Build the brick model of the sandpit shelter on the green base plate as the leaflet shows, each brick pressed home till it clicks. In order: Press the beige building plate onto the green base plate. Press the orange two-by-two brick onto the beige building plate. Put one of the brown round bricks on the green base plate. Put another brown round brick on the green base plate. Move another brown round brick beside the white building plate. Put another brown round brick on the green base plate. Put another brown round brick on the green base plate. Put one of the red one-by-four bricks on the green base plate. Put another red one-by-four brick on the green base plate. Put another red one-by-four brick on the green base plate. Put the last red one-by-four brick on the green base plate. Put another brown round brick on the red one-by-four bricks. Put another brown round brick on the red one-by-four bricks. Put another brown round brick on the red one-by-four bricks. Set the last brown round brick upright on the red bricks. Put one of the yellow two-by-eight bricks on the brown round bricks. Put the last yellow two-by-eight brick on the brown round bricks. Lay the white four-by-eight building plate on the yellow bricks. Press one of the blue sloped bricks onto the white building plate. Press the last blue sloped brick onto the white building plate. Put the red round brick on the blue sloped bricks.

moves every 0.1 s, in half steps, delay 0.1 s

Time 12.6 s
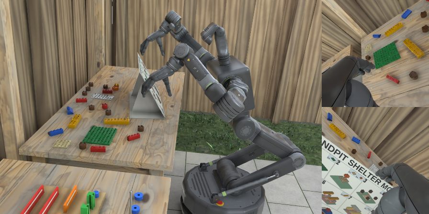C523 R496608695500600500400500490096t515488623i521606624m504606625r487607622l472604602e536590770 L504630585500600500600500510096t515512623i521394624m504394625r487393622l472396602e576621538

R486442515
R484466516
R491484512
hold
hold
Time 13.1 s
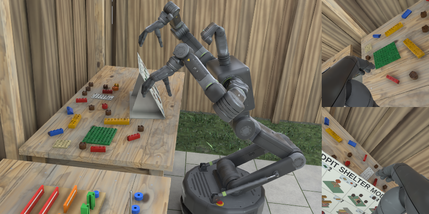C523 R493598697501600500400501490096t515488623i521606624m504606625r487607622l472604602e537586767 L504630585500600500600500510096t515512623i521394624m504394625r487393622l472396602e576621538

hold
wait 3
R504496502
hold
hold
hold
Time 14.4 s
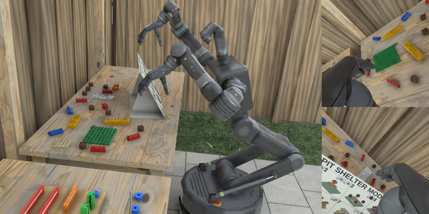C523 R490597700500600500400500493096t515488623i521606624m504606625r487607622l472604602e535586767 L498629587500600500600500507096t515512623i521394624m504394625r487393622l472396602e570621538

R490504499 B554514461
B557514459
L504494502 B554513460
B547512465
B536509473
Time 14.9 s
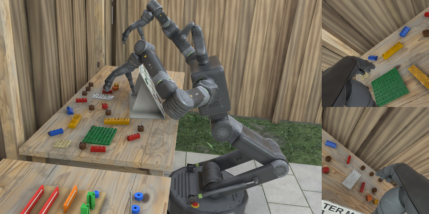C523 R466598708500600500400500506096t515488623i521606624m504606625r487607622l472604602e523586770 L459630596501600500600499493096t515512623i521394624m504394625r487393622l472396602e526621538

B523506483
hold
hold
hold
hold
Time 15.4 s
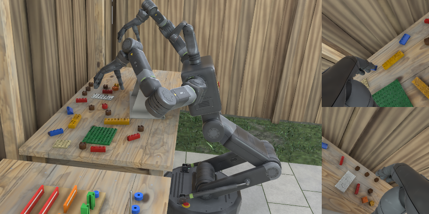C523 R462597712500600500400500510096t515488623i521606624m504606625r487607622l472604602e519586772 L450629600500600500599500489096t515512623i521394624m504394625r487393622l472396602e509621539

hold
hold
hold
hold
hold
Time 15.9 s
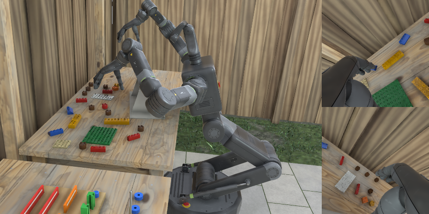C523 R461598712500600500400500510096t515488623i521606624m504606625r487607622l472604602e518586771 L449630600500600500599500489096t515512623i521394624m504394625r487393622l472396602e509621539

hold
hold
R501500502
L501500502
R503500501e502492503 Le508490498
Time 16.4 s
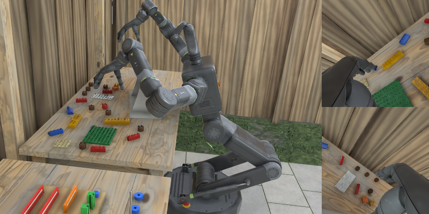C523 R461598712500600500400500510096t515488623i521606624m504606625r487607622l472604602e518586771 L449630600500600500599500489096t515512623i521394624m504394625r487393622l472396602e509621539

R501500502e506486506 Le514482496
Re511478507 L503498501e520472495
Re511478507 Le520472495
R501502502e512474509 Le522468494
Re514468508 L501498502e523462496
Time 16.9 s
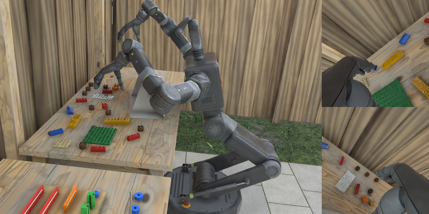C523 R461598712500600500400500510096t515488623i521606624m504606625r487607622l472604602e520583773 L449630600500600500599500489096t515512623i521394624m504394625r487393622l472396602e512617538

Re514468508 Le523460496
Re513468506 Le523460496
R501500502e513468506 Le521460497
R501498502e512468505 L501498502e520462498
Re512472505 Le515464498
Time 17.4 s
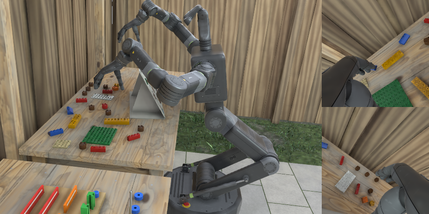C523 R461598712500600500400500510096t515488623i521606624m504606625r487607622l472604602e524575774 L449630600500600500599500489096t515512623i521394624m504394625r487393622l472396602e518607537

R503496501e509476504 L503496501e513470499
Re507482503 Le509478499
hold
R504498502e503492501 L503498501e504490500
hold
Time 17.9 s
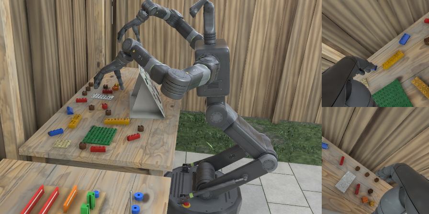C523 R461598712500600500400500510096t515488623i521606624m504606625r487607622l472604602e526569775 L449630600500600500599500489096t515512623i521394624m504394625r487393622l472396602e521601537

hold
hold
hold
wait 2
Li498500500m500512501r500507501l500501501
Li496500500m500543488r500533498l502518507
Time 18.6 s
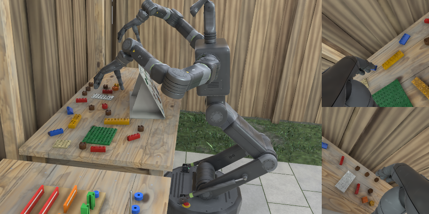C523 R461598712500600500400500510096t515488623i521606624m504606625r487607622l472604602e526569775 L449630600500600500599500489096t515512623i521394624m504394625r487393622l472396602e521600537

Li495500500m501558464r501561474l505549500
Lm502542455r502553453l507562474
Li498500500m502518467r499528453l504541454
Lm501504486r501507475l501514462
Lm500502493r501501493l500500481
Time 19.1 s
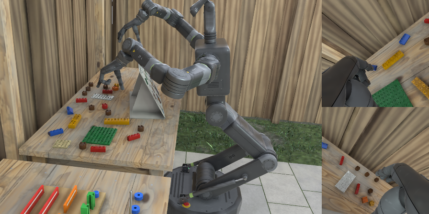C523 R461598712500600500400500510096t515488623i521606624m504606625r487607622l472604602e526569775 L449630600500600500599500489072t515512623i516396624m506455582r489459578l479461580e521600537

Lr501500498l501500497
L495494496t500495501i500505501m500500497r501499495l501500497
L484486484t500490502i500510502
L466484467500498500500t500488501i500512501r500500497
L448490447t500489499i500513495
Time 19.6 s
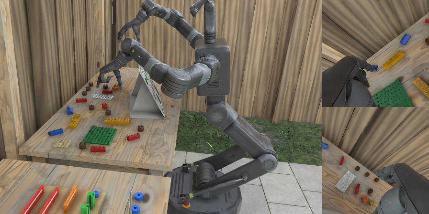C523 R461598712500600500400500510096t515488623i521606624m504606625r487607622l472604602e526569775 L448629599500600500599500489064t515507624i515400625m506456574r490460567l479461560e521600537

L431504431500496500500t500490494i500511491
L423518420t499489488i500511484
L419530418499496503500t501489484i501511487
L420540420499496503500t501490488i501509492
L423550425t500495493i500503497
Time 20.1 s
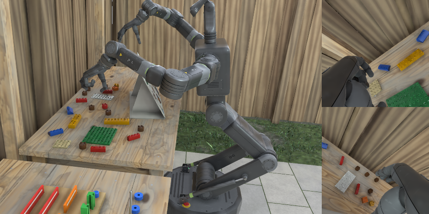C523 R461598712500600500400500510096t515488623i521606624m504606625r487607622l472604602e526569775 L431631582501600500600499491033t516488613i516422610m506456574r490460566l479461560e519601538

L428560429498496501500t500497498i500502500
L432572433i500501500e470516520
L438582439t500497499i500503499m500500499r500500499l500500499
L447592446499498503500t500499500i500501500m501500500r499500500l500499500
L456602457t500499500i500499500m500500501r500500501
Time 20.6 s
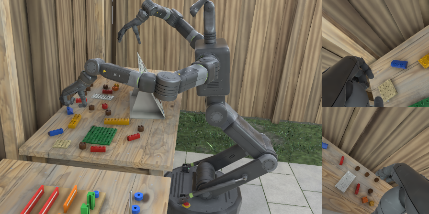C523 R461598712500600500400500510096t515488623i521606624m504606625r487607622l472604602e526569775 L413647565501600500600499494024t516481607i517427607m506456574r490460566l479461560e513606542

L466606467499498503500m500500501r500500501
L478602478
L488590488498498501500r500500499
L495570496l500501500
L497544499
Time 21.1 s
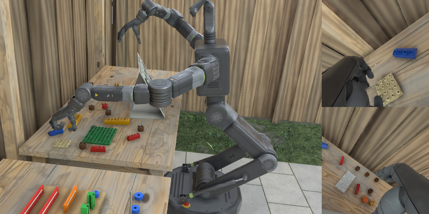C523 R461598712500600500400500510096t515488623i521606624m504606625r487607622l472604602e526569775 L405672557500600500600500495024t516480607i517426607m506456575r490460567l479460560e507615548

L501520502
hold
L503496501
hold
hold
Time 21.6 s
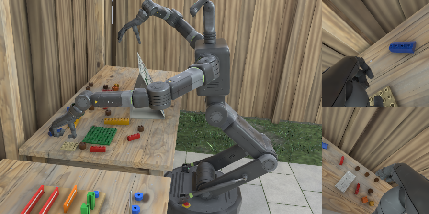C523 R461598712500600500400500510096t515488623i521606624m504606625r487607622l472604602e526569775 L405678557500600499600500495024t516480607i517426607m506456575r490460566l478461560e506618549

L503490501500494500500
L504482502501486502500e501484495
L505478501501478502500
L507482500500470500500
L510488501499464498500
